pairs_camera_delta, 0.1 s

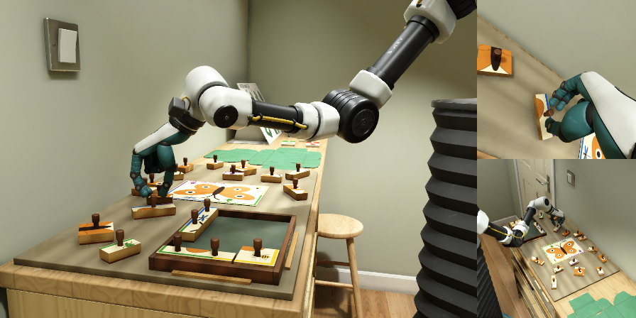R -165 61 803, -1 98 19, -97 -6 24, 20, tips 15 29 124, 24 65 125, 6 64 125, -10 40 66, -21 39 59. Base. Camera 277, 1 -98 -19

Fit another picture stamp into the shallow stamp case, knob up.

position x=+0 y=+11 z=+2 rotation rx=+0.0 ry=+0.0 rz=+0.1 grip=-6 thumb thumb_x=+0 thumb_y=+3 thumb_z=+0 index index_x=+0 index_y=-4 index_z=+0 middle middle_x=+0 middle_y=-5 middle_z=+0 ring ring_x=+0 ring_y=+0 ring_z=+0 little little_x=-1 little_y=+0 little_z=-1 | base forward=+0 left=+0 turn_left=+0.0
